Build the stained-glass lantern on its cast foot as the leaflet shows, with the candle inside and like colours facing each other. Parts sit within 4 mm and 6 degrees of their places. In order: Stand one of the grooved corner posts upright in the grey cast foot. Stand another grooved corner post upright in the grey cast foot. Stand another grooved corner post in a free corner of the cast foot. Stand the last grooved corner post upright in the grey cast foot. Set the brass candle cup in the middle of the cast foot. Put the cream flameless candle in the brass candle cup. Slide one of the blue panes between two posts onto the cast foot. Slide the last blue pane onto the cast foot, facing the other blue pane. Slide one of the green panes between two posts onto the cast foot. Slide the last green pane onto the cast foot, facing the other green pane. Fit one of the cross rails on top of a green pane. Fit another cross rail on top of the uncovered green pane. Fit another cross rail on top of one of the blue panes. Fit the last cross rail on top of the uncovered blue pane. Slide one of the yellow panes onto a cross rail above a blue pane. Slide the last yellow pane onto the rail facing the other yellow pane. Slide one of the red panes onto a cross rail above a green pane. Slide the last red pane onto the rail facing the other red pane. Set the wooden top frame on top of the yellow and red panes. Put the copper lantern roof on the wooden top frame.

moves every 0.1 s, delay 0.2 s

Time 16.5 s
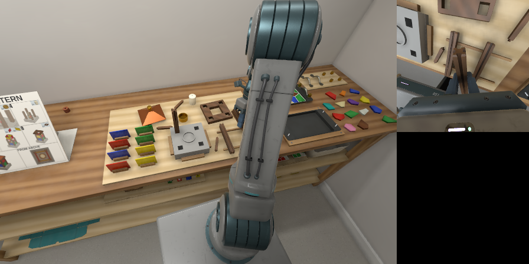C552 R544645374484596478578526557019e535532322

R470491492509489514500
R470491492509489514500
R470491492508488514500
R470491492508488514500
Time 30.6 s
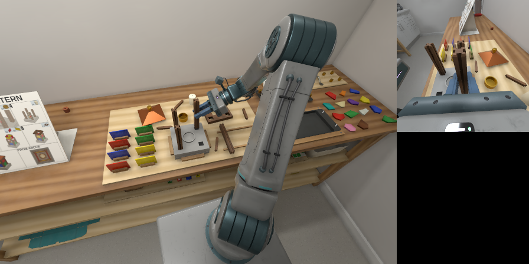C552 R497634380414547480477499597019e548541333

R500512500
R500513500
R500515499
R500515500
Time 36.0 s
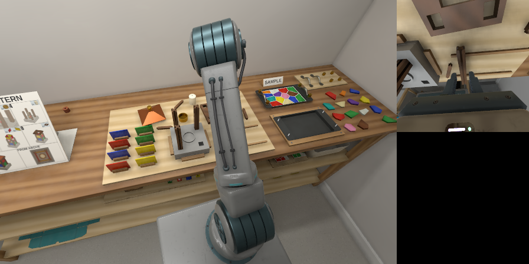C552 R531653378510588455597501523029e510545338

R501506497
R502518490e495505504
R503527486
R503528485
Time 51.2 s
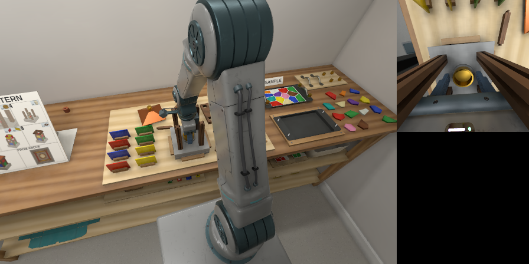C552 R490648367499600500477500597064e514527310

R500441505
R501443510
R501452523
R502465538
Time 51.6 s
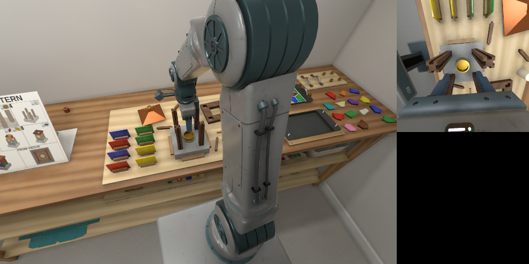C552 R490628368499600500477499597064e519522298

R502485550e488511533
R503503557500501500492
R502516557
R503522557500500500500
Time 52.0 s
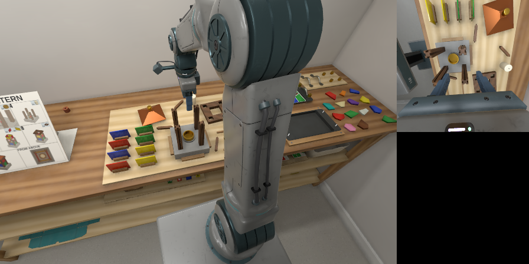C552 R491616383499600500477500597064e515526308

R503524556
R502525556
R502524556
R502525555
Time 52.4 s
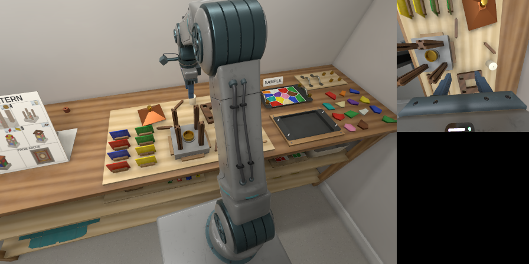C552 R491624406499600499477501597056e512537329

R502530552
R502536546
R501540532
R501539517
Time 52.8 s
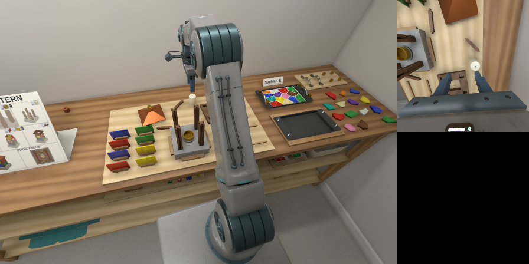C552 R492637429499600499477501597056e510554347

R500525506
R500510502
hold
hold
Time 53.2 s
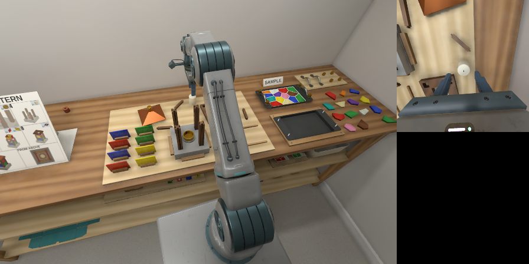C552 R492647433499600499477500597056e510561352

R500512500
R501523501
R501530501
R500527501
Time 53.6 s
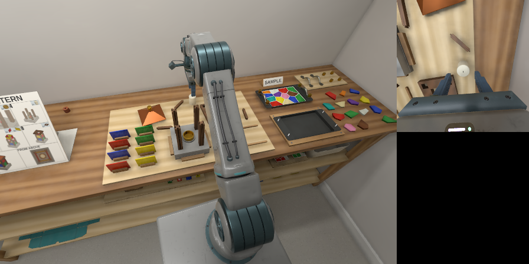C552 R492650434499600500477500597056e509563353

R500518499
R500510499
hold
hold
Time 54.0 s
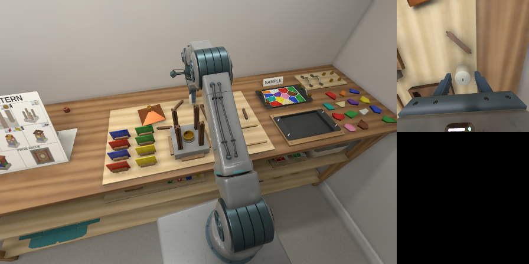C552 R492659434499600500477500597056e509566355

hold
R500499500500500500470
hold
R500500500
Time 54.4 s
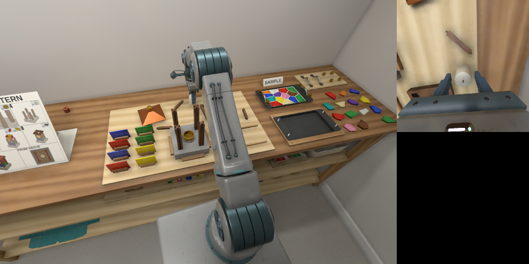C552 R492660434499600500477500597038e509566355

hold
hold
hold
R500482499
R500464497
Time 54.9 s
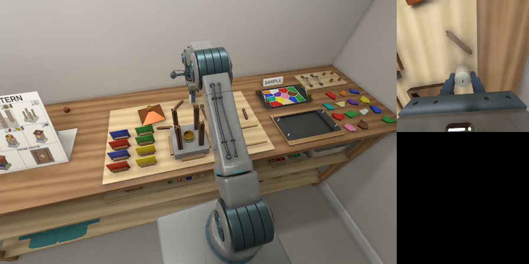C552 R492659434499600500477500597036e509566355

R500448490
R499447480
R498449469500500500500e500459466
R498455460
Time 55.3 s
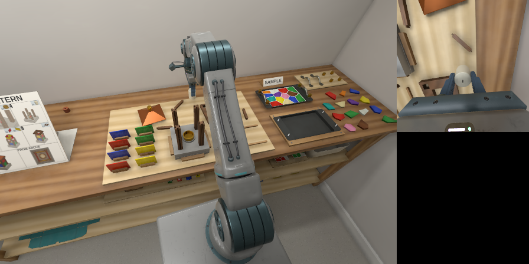C552 R492643430499600500477500597036e510556348

R498461454
R498466451
R498468449
R498468448
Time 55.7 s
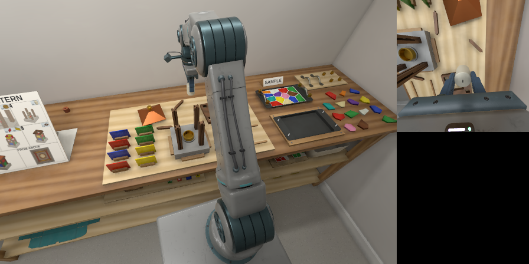C552 R492626413499600501477499597036e512539331

R498468448
R498468448
R497471447
R498476446
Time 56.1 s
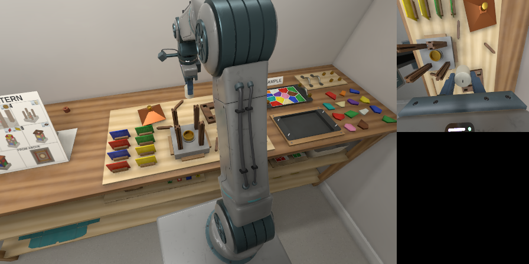C552 R491612389499600501477499597036e515527312

R498495448
R498515453
R498538467
R499551482
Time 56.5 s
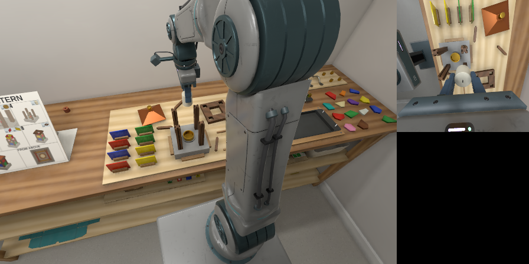C552 R490612370499600500477500597036e520521295

R500558494
R500557499
R500547500
R500535500
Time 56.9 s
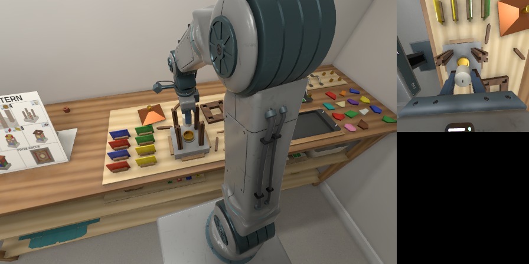C552 R490632367500600500477500597036e517523300

R500518500
hold
R500500500
hold
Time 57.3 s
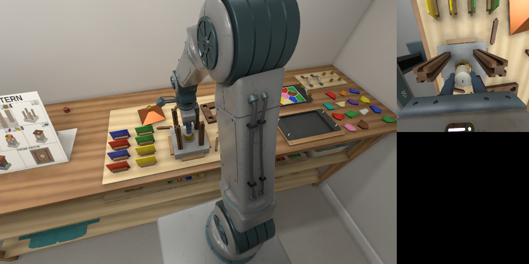C552 R490642367499600500477500597036e515525306

hold
R500503500500500499500
R500507500
R500510500500500499500
R501511501
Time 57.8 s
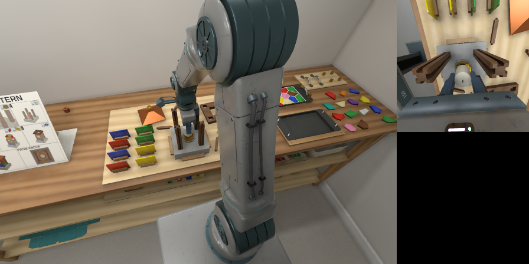C552 R490643367500600500477500597036e515525307

R501513500
R500514500
R500510500
hold
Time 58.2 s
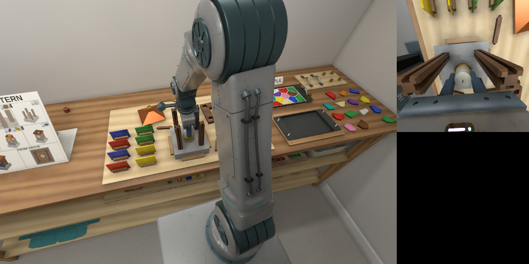C552 R490648367501600500477500597036e513527310

hold
R500501500500500500519
hold
hold
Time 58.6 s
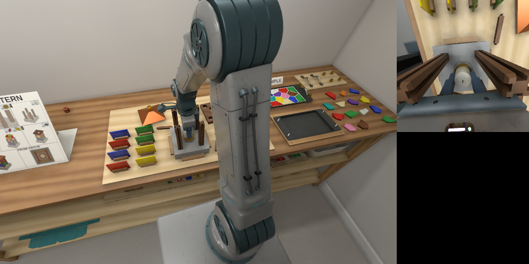C552 R490649367500600500477500597055e513527311

hold
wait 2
R500484500
R500467500
R500452500
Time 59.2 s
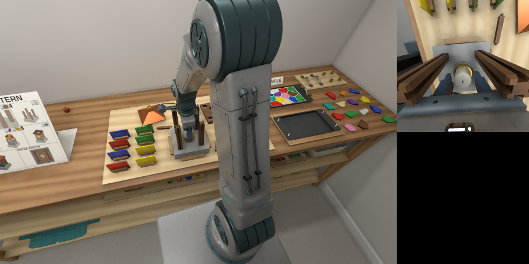C552 R490649367501600500477500597055e513526310

R500447500
R499445500
R495447499500500500466
R480462494499500501500
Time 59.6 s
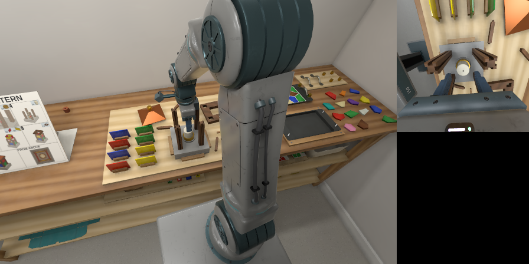C552 R490630367500600500477500597055e518522298

R463481490499500503500
R451501487499500504500
R448512486499500504500
R448518485499500504500
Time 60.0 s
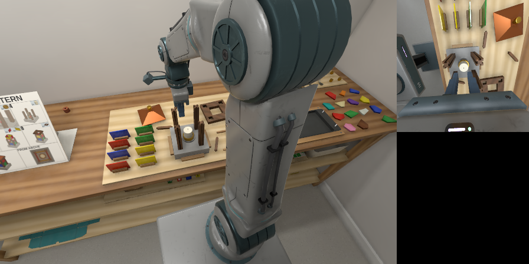C552 R480617364498600500477500597021e518521294

R448519485499500504500
R448519485499500504500
R448518485499500504500
R448518486499500505500e476509512
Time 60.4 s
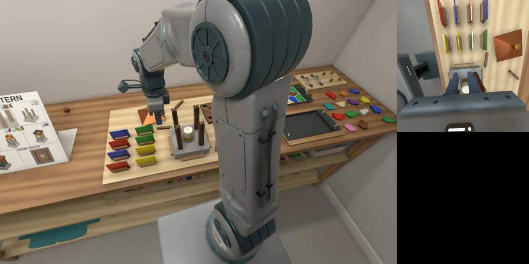C552 R459623358493600498477500597021e511523300

R449518485499500505500
R449518485499500505500
R448519485500500504500
R449519486500500504500
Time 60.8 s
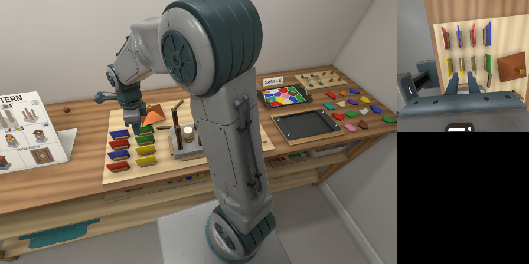C552 R439631352487599497477500597021e501528305

R452521486499500504500
R464525490
R478528494500500502500
R491520498
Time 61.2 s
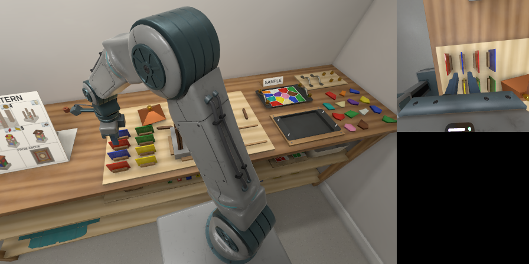C552 R419639346482598495477501597021e490534310

R498508499
R501500500500500501500
hold
hold
